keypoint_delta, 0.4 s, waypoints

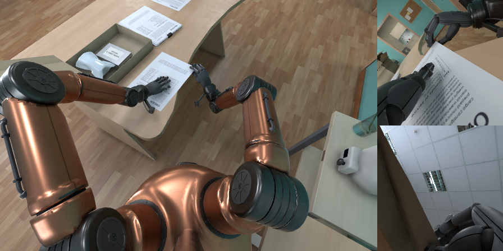R 18 647 628, -57 17 81, -10 -99 13, 3, tips 13 32 105, 18 48 105, 3 48 105, -11 43 103. L -138 682 497, 13 97 21, -52 25 -82, 25, tips 47 -87 62, 23 -120 82, 3 -130 85, -14 -121 82. Camera 1401, 0 90 44, 100 0 0

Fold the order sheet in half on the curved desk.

R499500499500495501501504500t500507500i500493500m500492500r500495499 L489478494500498497497504487i500500500m502510509r499501501
